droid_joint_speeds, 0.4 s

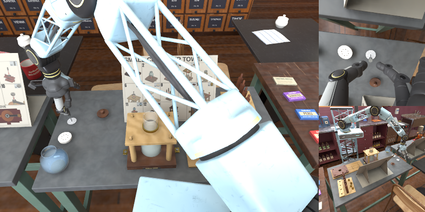R joints -44 61 15 73 -17 48 49, 564 650 92, 1 0 -100, 97 24 1, 23, tips 0 -25 176, 30 125 157, 0 22 178, -30 124 157. Torso joints 542. Camera -33 167 765, 70 9 -71, 13 -99 1

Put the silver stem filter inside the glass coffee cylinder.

[-0.03, 0.08, -0.02, 0.00, -0.01, -0.08, 0.02, 0.84, 0.000, 0.000, 0.000, 0.000, 0.000, 0.000, 0.000, 0.000, 0.000, 0.000, 0.000, 0.000, 0.000]
